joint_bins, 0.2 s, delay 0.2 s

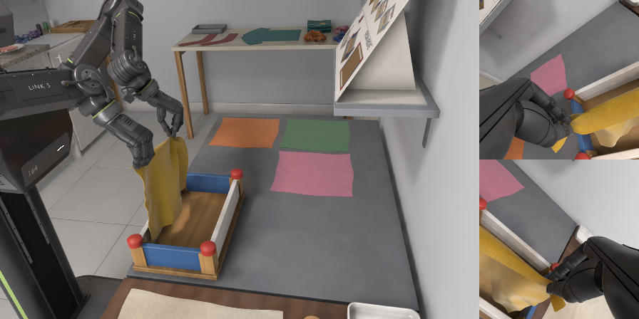R joints 138 35 -115 120 92 -69 82, 456 -82 280, -7 0 -100, 100 1 -7, 0, tips 13 34 105, 18 45 106, 4 42 104, -11 38 102, -23 40 92. L joints 143 29 -125 122 93 -70 102, 456 101 256, -6 -3 -100, -95 -32 7, 0, tips 14 -31 104, 19 -42 106, 2 -37 105, -11 -38 103, -24 -40 92. Torso joints 644. Base. Camera 859 -742 713, -22 83 -52, 97 21 -7

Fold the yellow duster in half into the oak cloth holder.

128 128 128 128 128 128 128 0 128 128 128 128 128 128 128 128 128 128 128 128 128 128 128 128 128 128 128 128 128 128 0 128 128 128 128 128 128 128 128 128 128 128 128 128 128 128 128 128 128 128
